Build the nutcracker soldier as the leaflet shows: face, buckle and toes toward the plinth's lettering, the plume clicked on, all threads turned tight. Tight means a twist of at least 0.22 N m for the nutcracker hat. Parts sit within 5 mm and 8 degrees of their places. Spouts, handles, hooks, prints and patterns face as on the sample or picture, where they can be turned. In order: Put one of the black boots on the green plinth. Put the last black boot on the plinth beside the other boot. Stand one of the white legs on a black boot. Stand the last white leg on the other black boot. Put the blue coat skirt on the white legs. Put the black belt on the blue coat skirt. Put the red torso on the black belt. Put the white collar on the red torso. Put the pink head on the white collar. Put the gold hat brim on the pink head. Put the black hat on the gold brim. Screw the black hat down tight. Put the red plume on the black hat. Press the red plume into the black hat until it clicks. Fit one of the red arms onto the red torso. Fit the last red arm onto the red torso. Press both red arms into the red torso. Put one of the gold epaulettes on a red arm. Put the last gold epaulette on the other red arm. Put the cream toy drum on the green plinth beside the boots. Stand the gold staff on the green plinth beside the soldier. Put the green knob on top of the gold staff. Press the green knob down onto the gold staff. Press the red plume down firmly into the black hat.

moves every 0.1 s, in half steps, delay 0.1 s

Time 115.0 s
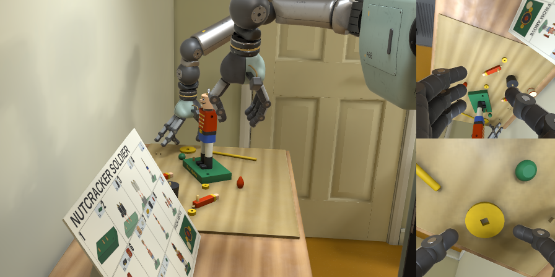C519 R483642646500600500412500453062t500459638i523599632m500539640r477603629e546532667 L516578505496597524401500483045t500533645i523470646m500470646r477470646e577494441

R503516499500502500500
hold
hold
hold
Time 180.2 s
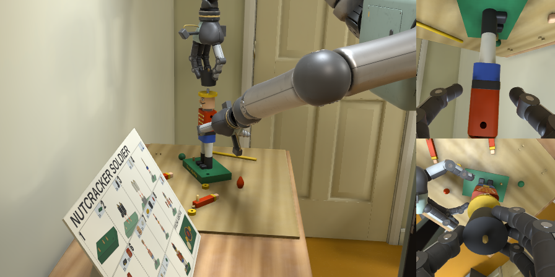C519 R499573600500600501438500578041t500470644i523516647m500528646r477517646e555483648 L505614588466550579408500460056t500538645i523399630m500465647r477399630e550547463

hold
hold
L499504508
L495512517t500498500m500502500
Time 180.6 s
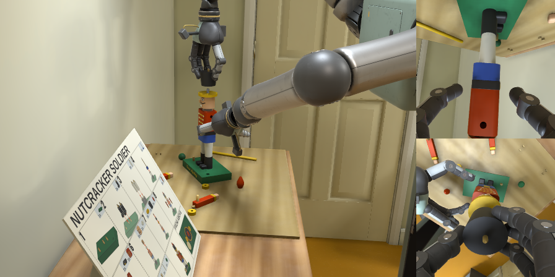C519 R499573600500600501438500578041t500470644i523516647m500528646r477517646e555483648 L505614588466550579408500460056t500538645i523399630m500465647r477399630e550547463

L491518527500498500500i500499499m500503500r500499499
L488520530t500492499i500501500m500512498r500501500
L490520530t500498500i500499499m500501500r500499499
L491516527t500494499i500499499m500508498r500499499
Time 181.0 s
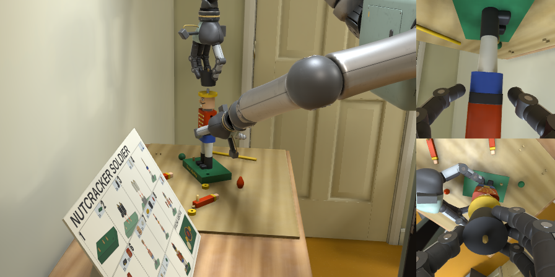C519 R499573600500600501438500578041t500470644i523516647m500528646r477517646e555483648 L502619594465550579409500460046t500535645i523401632m500471646r477401632e548551469

L493510519t500499500i500496496m500500501r500496496
L497506512t500496500m500504500
Lt500496500m500503501
L502498501m500504500
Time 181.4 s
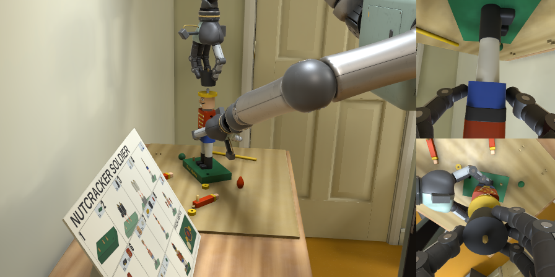C519 R499573600500600500438500578041t500470644i523516647m500528646r477517646e555483648 L501621597465550579409500460041t500532645i523401632m500473646r477401632e546553474

Lt500496500m500504500
Lt500496499i500496497m500507498r500496497
Lt500485496i500499499m500524491r500499499
Lt500474490i500502502m500539481r500502502
L503500499t500471488i500507505m500542477r500507505
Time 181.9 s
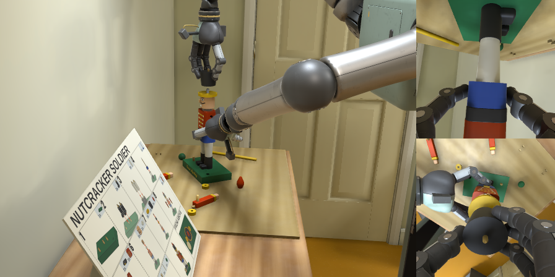C519 R499573600500600500438500578041t500470644i523516647m500528646r477517646e555483648 L501621598465550579409500460036t500529644i523400631m500476646r477400631e546553474

Lt500470488m500542477
Li500506505r500506505
Li500507504r500507504
L503500499i500507504r500507504
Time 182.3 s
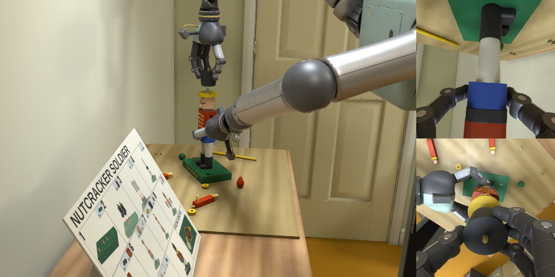C519 R499573600500600500438500578041t500470644i523516647m500528646r477517646e555483648 L501621598465550579409500459033t500527644i523406636m500477646r477406636e546554474

Li500507504r500507504
R503500499 Li500507504r500507504
R501502498 Li500507504r500507504
R501504496 Li500507504r500507504
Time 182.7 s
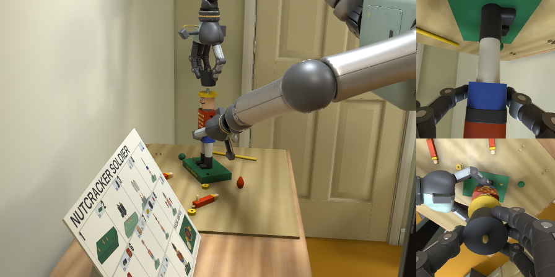C519 R499574600500600500438500578041t500470644i523516647m500528646r477517646e554483648 L501621598465550579409500459033t500527644i523416642m500477646r477416642e546554474

R501504496
R501506498499500502500
R501508498
R503510499
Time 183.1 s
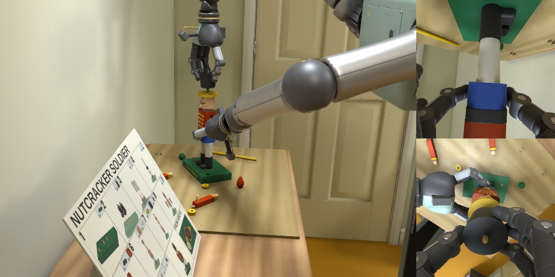C519 R499575599500600500438500578041t500470644i523516647m500528646r477517646e554483648 L501621598465550579409500459033t500527644i523421645m500477646r477421645e546554474

R503510499
R503510499t500520494i500489495m500487496r500490497
R503508499
R503506499
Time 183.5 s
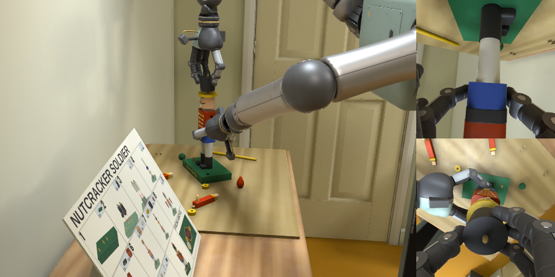C519 R499577599500600500438500578041t500470644i523516647m500528646r477517646e553485649 L501621598465550579409500459033t500527644i523421645m500477646r477421645e546554474

hold
hold
R503502499500522500500t500510498i500495499m500493499r500495499
R503502499500546500500t500499500i500499500m500499500r500499500
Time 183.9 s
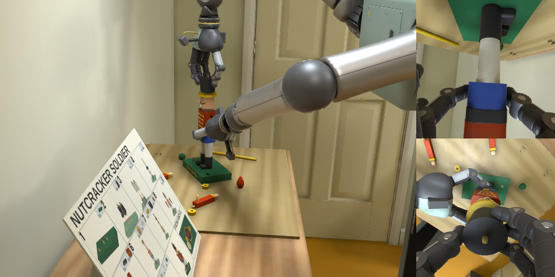C519 R499578599500600500440500580041t500470645i523516646m500528646r477517646e553485649 L501621598465550579409500459033t500527644i523421645m500477646r477421645e546554474

R503502499500574500500t500501500
R503502499500596500500t500501500i500499500m500499500r500499500
R503500499498606499500
R503500499498606499500e491514501
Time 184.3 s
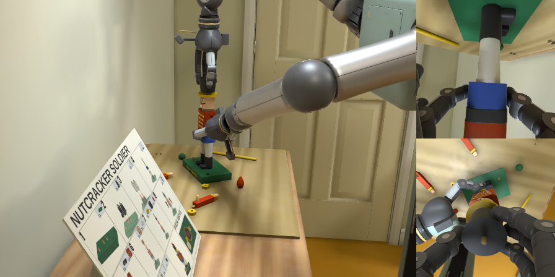C519 R499578599500600500503500600043t500467645i523516646m500529646r477518647e551489651 L501621598465550579409500459033t500527644i523421645m500477646r477421645e546554474

R503500499500608500500t500506499i500498500m500498500r500496499e497500492
R503500497500608500500t500507499m500497500
R503498497500608500500e496502494
R503500499500604500500i500497499r500495499e499496493
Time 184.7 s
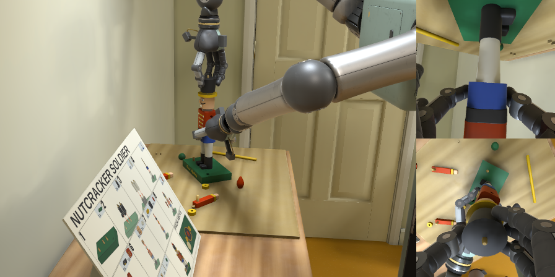C519 R499578599500600500567500574043t500469645i523516647m500529646r477518647e551490651 L501621598465550579409500459033t500527644i523421645m500477646r477421645e546554474

R503500499500604500500t500504499i500498499m500498500r500496499
R503498497500602500500t500503499r500497499e498500495
R503500499500606500500t500502500m500499500
R503498497500608500500i500499500e500498496
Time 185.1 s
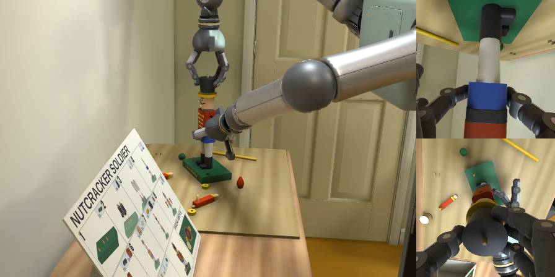C519 R499579599500600500600500506043t500468645i523516646m500529647r477518647e551489651 L501621598465550579409500460033t500527644i523421645m500477646r477421645e546554474

R503498499498606499500e500496496
R503498499500604500500
R501498498500606500500t500503499e496502494
R501500498500608500500e498500495
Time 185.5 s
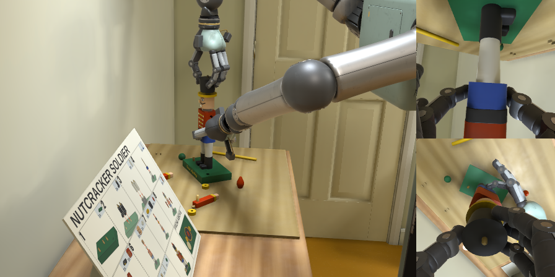C519 R499579599500600500574500433043t500468645i523516647m500529647r477518647e551490651 L501621598465550579409500460033t500527644i523421645m500477646r477421645e546554474

R503498499500606500500r500498499e497504497
R503498499500604500500e498500495 Le498496506
R501498498500602500500m500498499r500497499
R501498498500604500500t500504499i500498499e497502497
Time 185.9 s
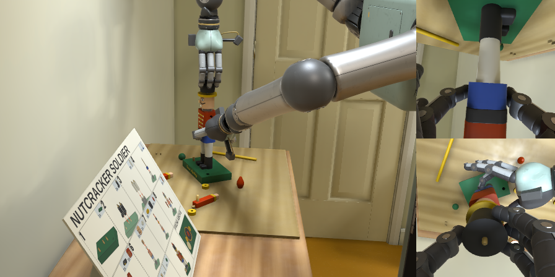C519 R499579599500600500505500400043t500468645i523516647m500529647r477518647e551489651 L501621598465550579409500460033t500527644i523421645m500477646r477421645e546553474

R503500499499606502500r500496499e500498496
R503498499500608500500t500505499m500498500
R503498499500608500500m500497500e498500495
R500498500500606500500t500506499
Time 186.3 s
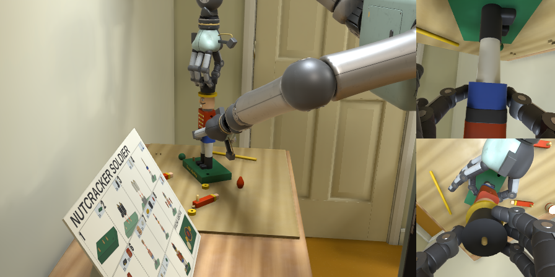C519 R499579599500600500425500433043t500468645i523516646m500528646r477518647e551490651 L501621598465550579409500460033t500527644i523421645m500477646r477421645e546553474

R503498499500604500500e494508500
R502498501500602500500t500504499m500498499r500497499
R503498499500586500500t500501500i500499500m500499500r500499500e499500497
R503498499499562502500t500499500i500501500m500501500r500501500e503492493
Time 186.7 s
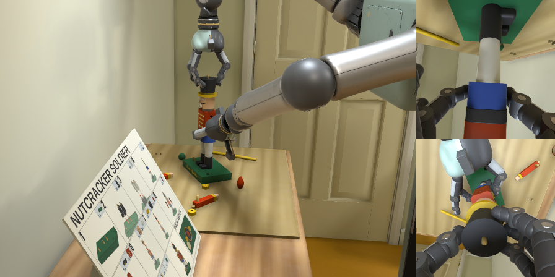C519 R499579599500600500400500493043t500468645i523516646m500528646r477518647e550491651 L501621598465550579409500460033t500527644i523421645m500477646r477421645e546553474

R503498499500532500500
R503498499t500499500i500502500m500501500r500501500
Rt500499500m500502500r500501500
Rt500497500i500504500m500504500r500503500
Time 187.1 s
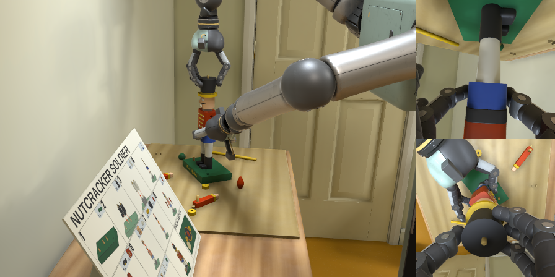C519 R499579599500600500401500514045t500466645i523517646m500529647r477519647e550490651 L501621598465550579409500460033t500527644i523421645m500477646r477421645e546553474

Rt500492500i500510500m500507500r500510500
Rt500490500i500517500m500508500r500517499
R503498499499498502500t500493500i500516500m500506500
R503500499499480502500t500497500m500502500r500510500
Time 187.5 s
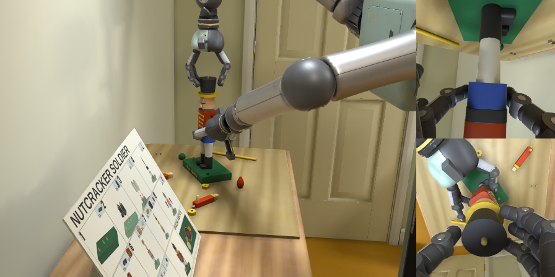C519 R499579599500600500401500514058t500460645i523528647m500536647r477530647e551490651 L501621598465550579409500460033t500527644i523421645m500477646r477421645e546553474

R503500499500458500500t500501500r500504500
R503498499502432501500t500502500e501488487
R503498497502412501500t500503500
R503498497500402500500t500503500e506482485
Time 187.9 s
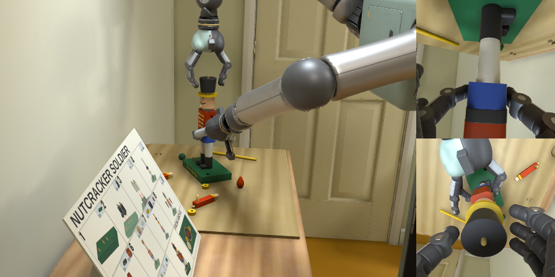C519 R499579599500600500403500475060t500459645i523536646m500537647r477536647e551489650 L501621598465550579409500460033t500527644i523421645m500477646r477421645e546553474

R504498500500396500500
R504496500500396500500
R503498499500398500500e496500494
R501498498500400500500
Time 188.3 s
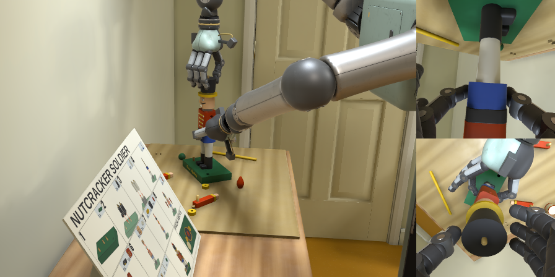C519 R499579599500600500448500414058t500461645i523536646m500537647r477536647e553485648 L501621598465550579409500460033t500527644i523421645m500477646r477421645e546553474

R502500501500398500500e495504496
R504498500502396501500
R504498500502394501500e497502497
R503498499500396500500
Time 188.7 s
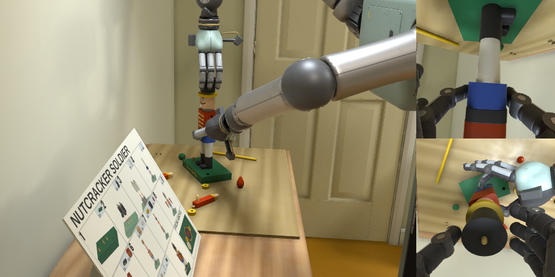C519 R499579599500600500522500402058t500461645i523536646m500537647r477537647e553485648 L501621598465550579409500460033t500527644i523421645m500477646r477421645e546553474

R502500501500396500500e497502497
R503498499500398500500e496506499
R503498499500400500500
R502498501500400500500e494504498
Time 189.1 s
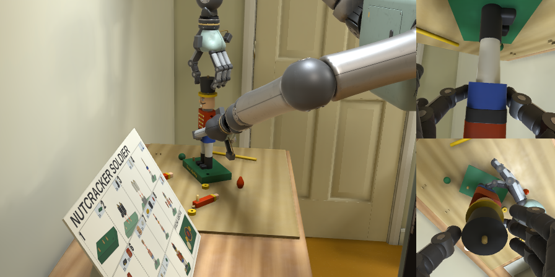C519 R499579599501600500584499446058t500461645i523536646m500537647r477537647e553485648 L501621598465550579409500460033t500527644i523421645m500477646r477421645e546553474

R503498499500400500500
R503500499500398500500e497502497
R503498499499396502500e497504497
R502498501499398502500
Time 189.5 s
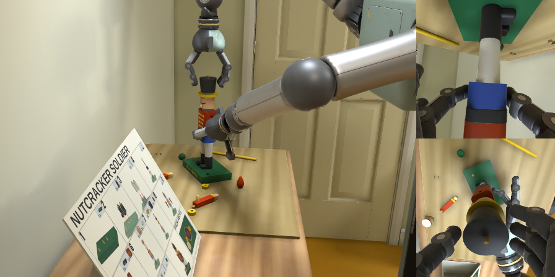C519 R499579599501600500598499519058t500461645i523536646m500537647r477537647e553485648 L501621598465550579409500459033t500527644i523421645m500477646r477421645e546553474

R502498501502394501500e495504496
R503498499502394501500
R503500499500398500500e494506498
R503498499500400500500
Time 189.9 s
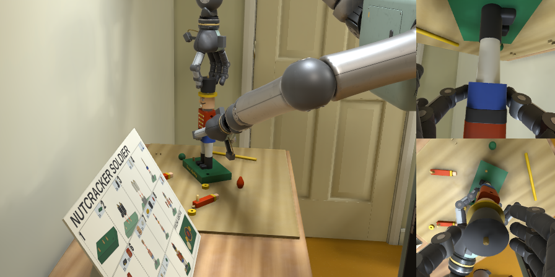C519 R499579599500600500557500582058t500461645i523536646m500537647r477537647e553485648 L501621598465550579409500460033t500527644i523421645m500477646r477421645e546553474

R503498499500398500500e495502496
R501498498500396500500e494504498
R500500500500396500500
R503498499500396500500e498502495
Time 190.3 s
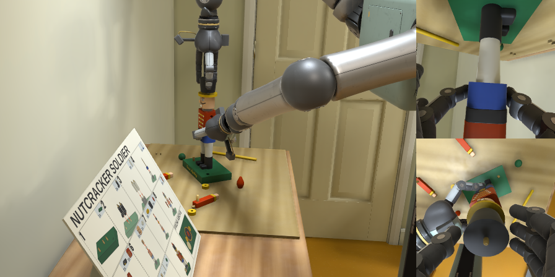C519 R499579599500600500483500599058t500461645i523536646m500537647r477537647e553485648 L501621598465550579409500459033t500527644i523421645m500477646r477421645e546553474

R503496497499398502500t500501500i500499500m500499500r500499500
R503498499499418502500t500505500i500495500m500495500r500495500
R503498499500438500500t500508500i500492500m500492500r500492500
R503500499500466500500t500511500i500490500m500489500r500489500
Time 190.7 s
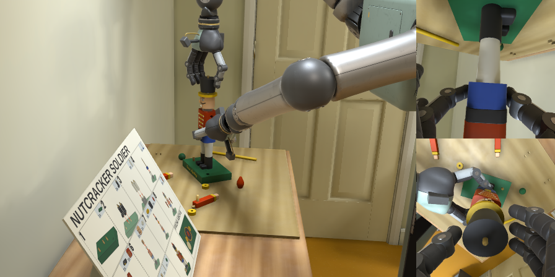C519 R499579599500600500423500563052t500464645i523533647m500534647r477533647e554483647 L501621598465550579409500459033t500527644i523421645m500477646r477421645e546553474

R501498498500488500500t500505499i500498500m500498500r500498500
Rt500501500i500499500m500499500r500499500
Ri500498500r500498500
R503498499500504500500t500505499m500496499
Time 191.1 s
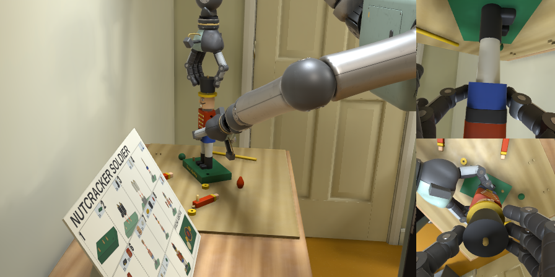C519 R499579599500600500419500559045t500468645i523529647m500530647r477529647e554483647 L501621598465550579409500459033t500527644i523421645m500477646r477421645e546553474

R503498499500520500500t500514497i500493499m500492499r500493499
R502498501500540500500t500522493i500490497m500488497r500490497
R502498501500568500500t500521493i500491497m500487497r500490497
R504498501500590500500t500519494i500493498m500484496r500492498
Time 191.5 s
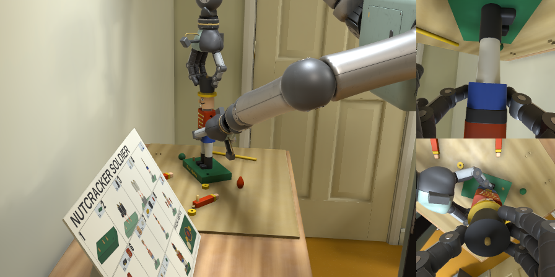C519 R499579599500600500434500575040t500473644i523521645m500531647r477523645e554484648 L501621598465550579409500460033t500527644i523421645m500477646r477421645e546553474

R503498499500600500500t500516496i500497500r500494499
R503498499500604500500t500514496i500498500
R503498499500602500500t500513496i500499500m500486497r500496499
R503498499500602500500t500511497i500500501m500489498e491514501
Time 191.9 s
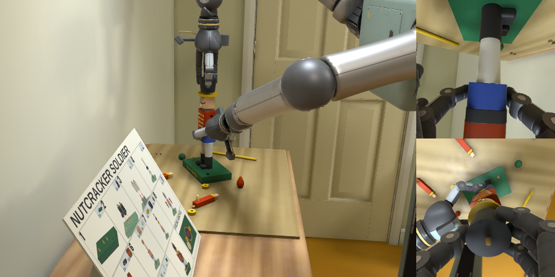C519 R499579599500600500503500600040t500473644i523520645m500531647r477522646e551488650 L501621598465550579409500460033t500527644i523421645m500477646r477421645e546553474

R504498500500602500500t500510497r500497499e498498495
R505498498500602500500t500509498i500501500m500490498
R503498497500604500500t500508498r500498500e496502494
R503498499498604499500t500507498e499498493
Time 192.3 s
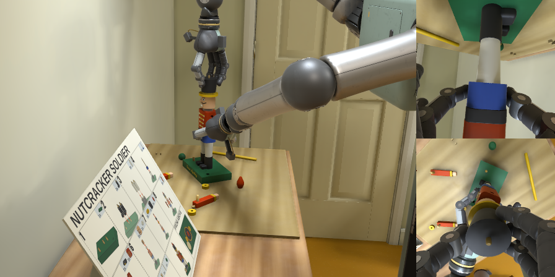C519 R499579599500600500571500570041t500473644i523521646m500531647r477523646e551490651 L501621598465550579409500460033t500527644i523421645m500476646r477421645e546553474

R503498499500604500500m500488498
R503498497500602500500e498500495
R503498497500602500500e498498495
R503498497500600500500t500508498e494504498
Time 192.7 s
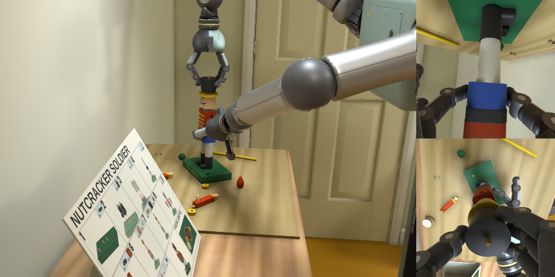C519 R499579599500600500600500500041t500472644i523521645m500531647r477522646e551490651 L501621598465550579409500460033t500527644i523421645m500476646r477421645e546553474

R501498498500600500500e498500495
R501500498500602500500
R503498499500602500500e497502497
R503498499500602500500e500496496
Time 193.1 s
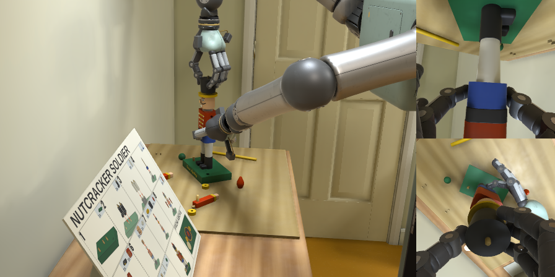C519 R499579599500600500573500432041t500472644i523522645m500530647r477522646e551490651 L501621597465550579409500460033t500527644i523421645m500476646r477421645e546553474

R503500499500604500500
R501498496500604500500e498500495
R501498498500606500500e499498493
R501500498500602500500e496504499
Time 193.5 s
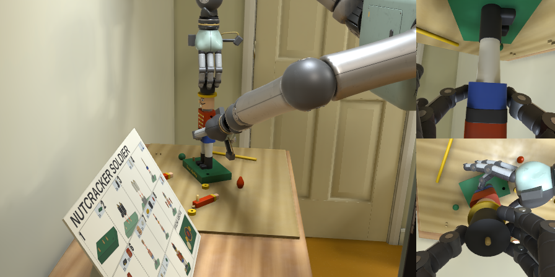C519 R499579599500600500504500400041t500472645i523522645m500530647r477522646e551490651 L501621597465550579409501459033t500527644i523421645m500477646r477421645e546553474

R501498498499604502500e499500497
R502498501500602500500
R503498499500604500500e497502497
R501500498500604500500e500496494
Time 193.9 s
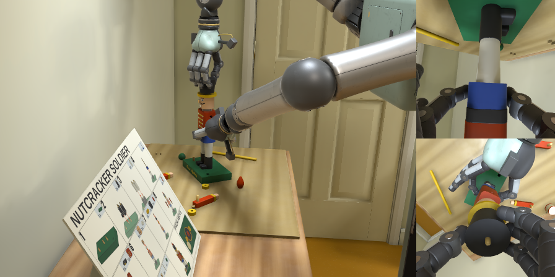C519 R499579599500600500426500433041t500472645i523522645m500530647r477522646e551490651 L501621598465550579409501459033t500527644i523421645m500477646r477421645e546553474

R503498499500602500500
R502498501500602500500t500507498m500491498r500499499
R500500500500584500500t500503500m500496500r500499500e492514503
R502498501500562500500t500499500m500501500r500501500
